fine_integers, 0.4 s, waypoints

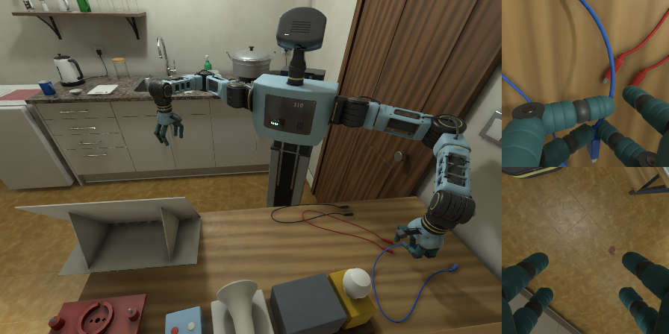R 236 -500 172, 0 -1 -100, 98 -22 0, 64, tips 19 -40 131, 19 40 131, -19 40 131, -19 -39 131. L 390 487 77, -11 2 -99, -89 -45 9, 11, tips 19 40 131, 19 13 111, -19 1 124, -19 17 131. Base. Camera 942 157 697, -74 -28 -61, -36 93 2
23618,-49959,17176,24482,19572,-61,6370,1857,-3986,13126,1857,4004,13110,-1857,4019,13100,-1857,-3939,13147,38981,48692,7689,26398,-16194,-1703,1059,1857,4016,13146,1857,1336,11081,-1857,67,12440,-1857,1698,13062,0,0,0

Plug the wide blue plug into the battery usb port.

23612,-49951,17180,24482,19572,-42,6380,1857,-3991,13123,1857,4005,13154,-1857,4080,13056,-1857,-3973,13148,40737,41061,8730,25030,-21142,629,1022,1857,3998,13145,1857,1368,11083,-1857,860,12022,-1857,47,12390,5,17,-5
